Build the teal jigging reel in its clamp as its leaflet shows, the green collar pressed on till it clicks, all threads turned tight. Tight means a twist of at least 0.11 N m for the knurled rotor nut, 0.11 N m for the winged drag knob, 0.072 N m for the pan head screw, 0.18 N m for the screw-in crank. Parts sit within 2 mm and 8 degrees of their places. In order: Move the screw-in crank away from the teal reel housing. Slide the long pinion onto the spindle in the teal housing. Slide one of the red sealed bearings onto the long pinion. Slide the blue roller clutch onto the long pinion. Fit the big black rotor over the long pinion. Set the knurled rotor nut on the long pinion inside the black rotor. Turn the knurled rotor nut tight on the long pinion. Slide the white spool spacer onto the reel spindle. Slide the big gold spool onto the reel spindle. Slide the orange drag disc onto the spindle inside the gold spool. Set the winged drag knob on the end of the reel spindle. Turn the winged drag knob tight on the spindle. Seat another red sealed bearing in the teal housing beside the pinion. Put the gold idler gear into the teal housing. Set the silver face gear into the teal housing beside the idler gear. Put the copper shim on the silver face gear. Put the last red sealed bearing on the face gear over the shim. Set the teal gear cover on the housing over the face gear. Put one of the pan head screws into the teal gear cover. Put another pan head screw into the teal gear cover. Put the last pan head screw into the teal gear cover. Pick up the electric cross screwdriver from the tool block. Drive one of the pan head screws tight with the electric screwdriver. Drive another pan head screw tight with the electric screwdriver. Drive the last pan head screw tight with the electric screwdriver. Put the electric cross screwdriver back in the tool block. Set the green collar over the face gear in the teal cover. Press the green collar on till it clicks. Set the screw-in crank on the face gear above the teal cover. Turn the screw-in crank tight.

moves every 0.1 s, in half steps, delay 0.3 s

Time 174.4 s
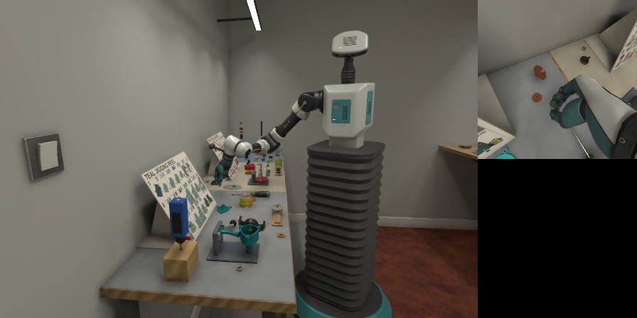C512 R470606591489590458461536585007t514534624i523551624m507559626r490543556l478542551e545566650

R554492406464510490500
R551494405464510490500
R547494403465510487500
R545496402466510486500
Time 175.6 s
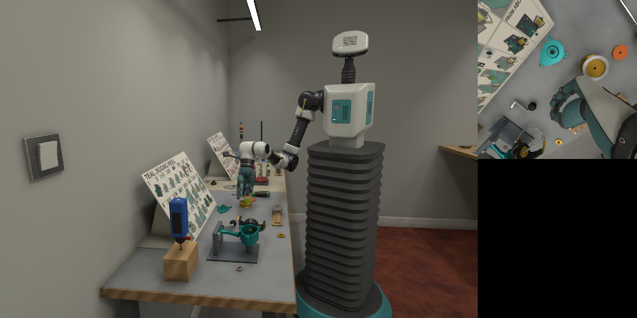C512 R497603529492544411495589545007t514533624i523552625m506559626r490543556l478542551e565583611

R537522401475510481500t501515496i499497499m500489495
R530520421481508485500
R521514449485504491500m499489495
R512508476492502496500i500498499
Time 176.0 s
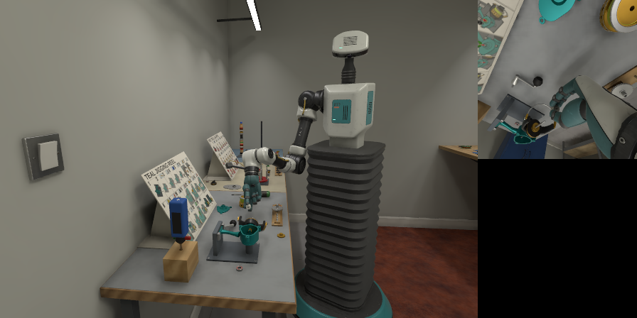C512 R504606507491528404510596527007t514533624i523551625m506559625r490543556l478542551e571583597

Rt500510497i501500500m499491496
R504500502
hold
Ri499500500
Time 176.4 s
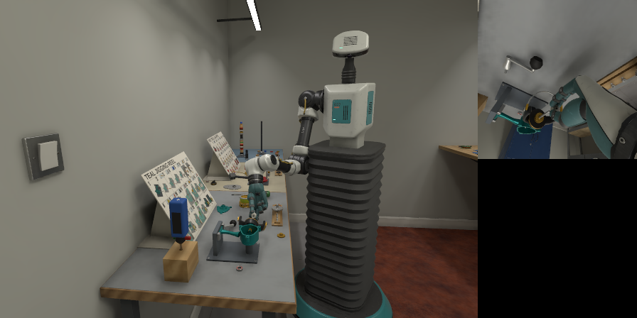C512 R507608497489520403516597518007t514533624i523551625m506559626r490543556l478542551e573582594

R502500496500504500500
R500502487497510500500
R499502483496512501500t500511496i500499499
R499502486i500498499
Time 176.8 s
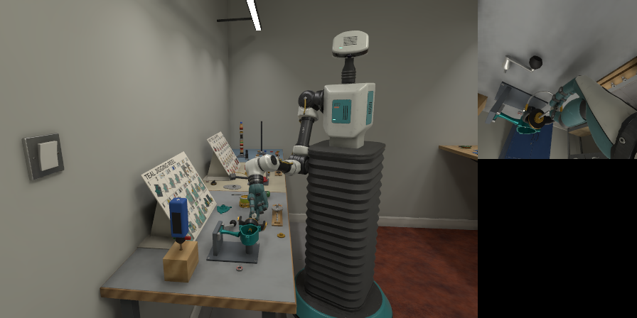C512 R507608497488520403517597518007t514533624i523552625m506559626r490543556l478542551e573582593

R501500489m499490495
R502498493i500499500
R504498495
hold
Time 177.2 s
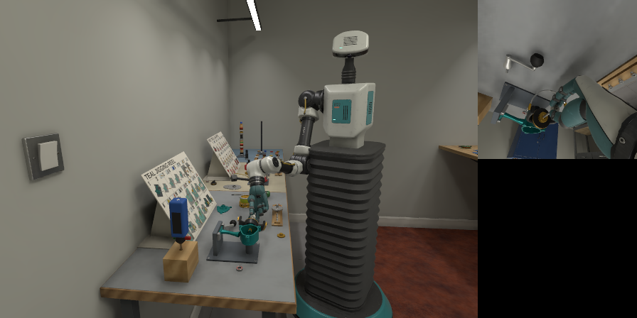C512 R506608494483518403517597515007t514533624i524552625m506559625r490543556l478542551e574581591

hold
Rt500513496
hold
R503500498
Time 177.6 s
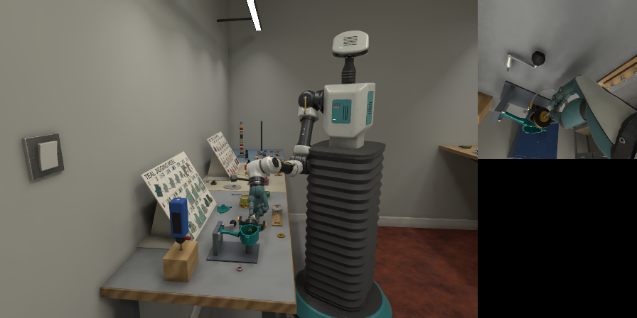C512 R506608493483518403517597515007t514533624i524552625m505559625r490543556l478542551e574581590

R501500482
R498500461i499498499m500490495
R497498454t500514495
R498498458m500489495
R499498473
R502498483
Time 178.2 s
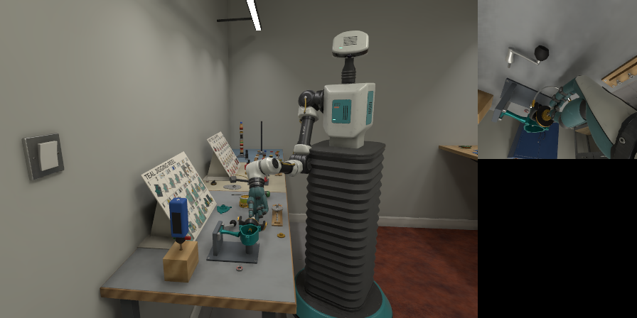C512 R505609487483518403517597515007t514533624i523551625m506559625r490543556l478542551e573578585

hold
hold
R504500499
hold
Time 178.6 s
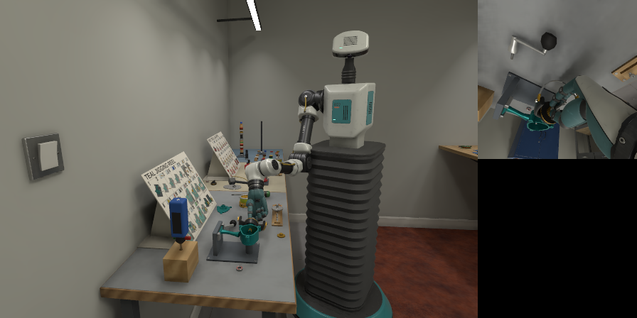C512 R504608483483518403517597515007t514534624i523551625m506559625r490543556l478542551e572576581

hold
Rt499510498i500499500m500492497
Rt500503499m500498499
Rt500499500i500501500m500501500
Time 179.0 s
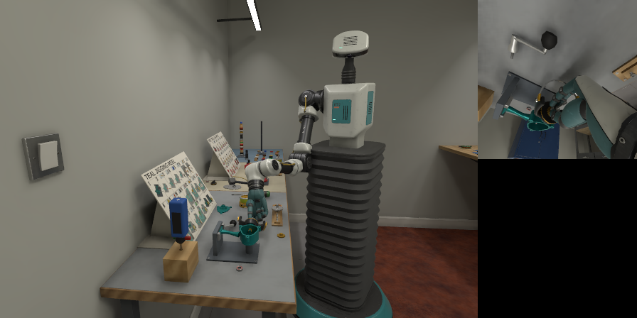C512 R504609482483518403517597515007t514534624i523552625m506559625r490543556l478542551e572576581

Rt500497500i500504500m500503500
Rt500495500i501507500m500505500
Rt501494500i501513500m500505500r500497503l500499501
Rt501498500i500510500m500503500r500498506l500498505
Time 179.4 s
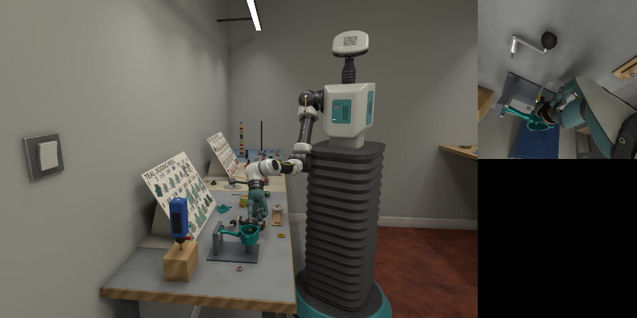C512 R504609482483518403517597515011t514531624i523553625m506561626r490543556l478542551e572576581

Rr500499505l500499504
R506498511r500500503l501499506
R509500541i500500501r500500502
R514496570r500500502l501499504
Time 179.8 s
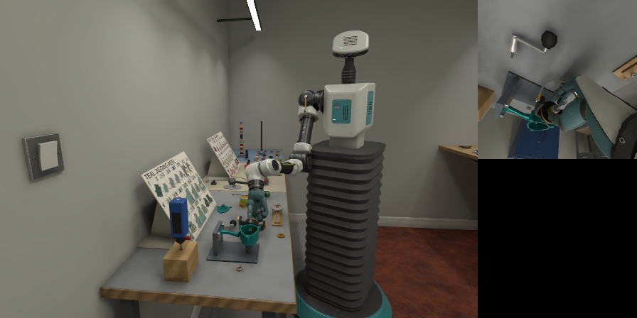C512 R504608482483518403517597515023t515527624i524565625m506566625r490540561l478540554e572576581

R515478579r500500502l500500502
R513456566r500500502
R510446543r500500502
R506452524r500500502
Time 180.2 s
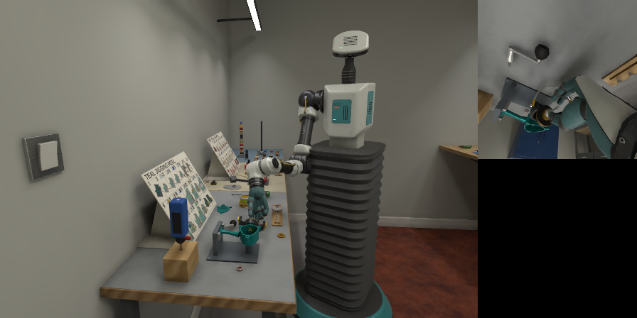C512 R506607493483518403517597515023t515528624i524565626m506566625r490540564l479539559e574581590

R505470509
hold
hold
hold
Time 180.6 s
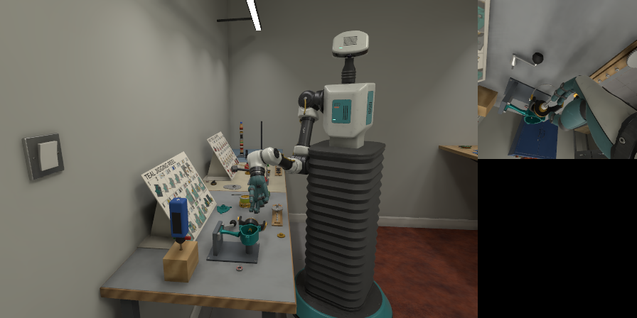C512 R507598499483518403517597515023t515528624i524565626m506566625r490540566l479539560e574582594

R502502516506492511500t500493501i500508500m500507500
R503506530511482521500t500481501i500520500m500519500
R503508540514474527500t500477500i500523500m500523500
R503508540514474527500
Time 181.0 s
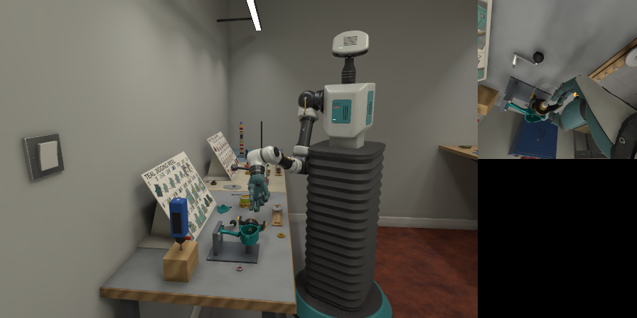C512 R507598500484519403515597517026t515526624i524567626m506567625r490540566l479539560e574582594

R502508539514474527500
R504506538516474528500
R502506539516474528500
R502506539515474526500
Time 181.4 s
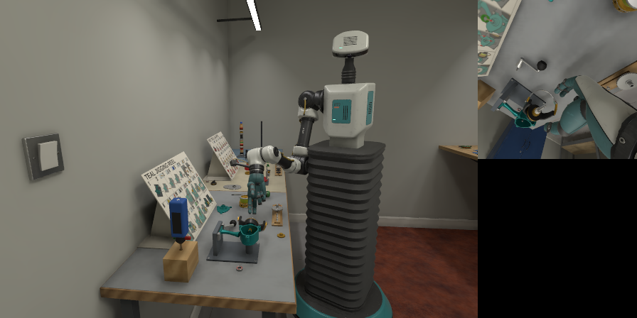C512 R507600507497526404493596526070t515504624i524589626m506590626r490540566l479539560e574584599

R502506539515474526500
R502506539515474526500
R502504539515474526500
R501502537515472526500
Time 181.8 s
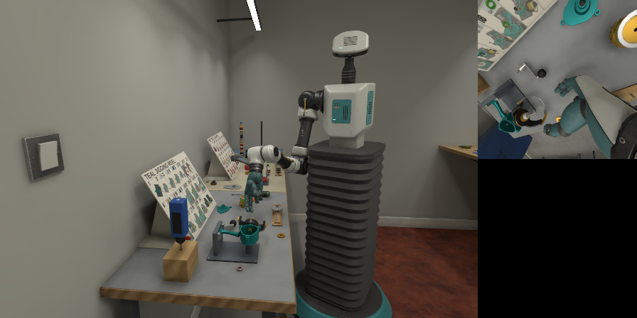C512 R507602515508537407471590533072t515503624i524590626m506590625r490540566l479539560e574585603

R499502538517472525500
R499502538517474525500
R499500538517474525500
R501500537517472525500
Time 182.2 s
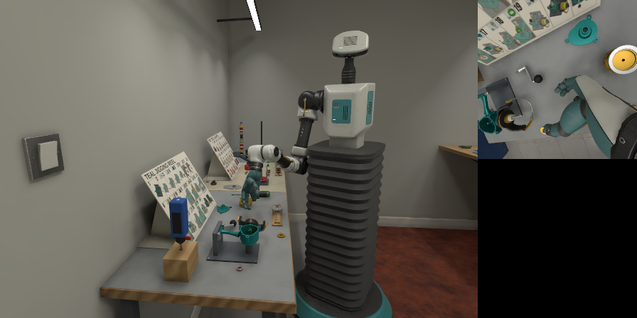C512 R507603523518549415449579535072t515503624i524590626m506590625r490540566l479539560e574585607

R501500537516472523500
R501500537516472523500
R498500537516472523500
R498498537518472524500
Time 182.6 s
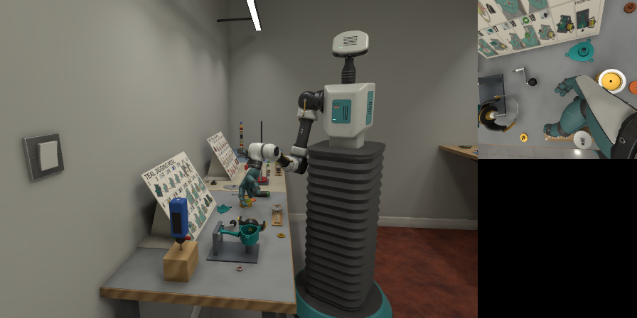C512 R507603530524561425431565531072t515503624i524590626m506590625r490540566l479539560e574586612

R498498537518474524500
R500498536518474524500
R500498536517472522500
R498494534519472521500
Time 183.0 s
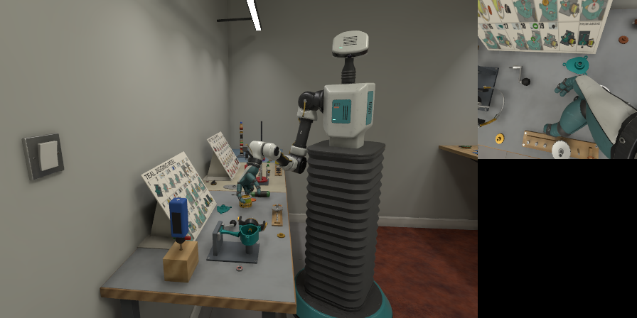C512 R506603538526574437416549523072t515503624i524590626m506590625r490540566l479539560e573586616

R498496534519472521500
R498496534520472523500
R498496534520472523500
R498496534519472521500
